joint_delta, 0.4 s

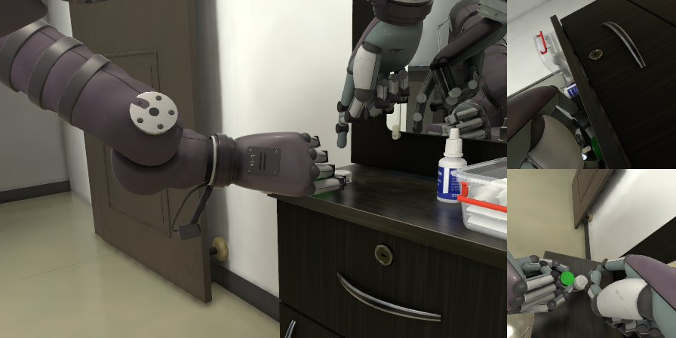R joints 54 53 78 60 -54 79 -39, 658 -485 695, -12 -8 -99, 74 65 -14, 0, tips 35 88 105, 30 118 140, 5 32 67, -9 30 61, -22 31 56. L joints -52 77 1 63 28 -31 -117, 669 -410 635, 98 -7 -21, 7 100 -3, 12, tips 15 -22 140, 15 -61 141, 7 -38 65, -9 -36 57, -23 -36 52. Torso joints 182. Camera 92 -680 789, 81 54 -21, 55 -84 -4

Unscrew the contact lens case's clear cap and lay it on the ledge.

R395574540320512611312500t501501500i500501500m500500500r500499500l500500500 L579467572580256505616488t501484496i502516494m500500500r500500500l500500500
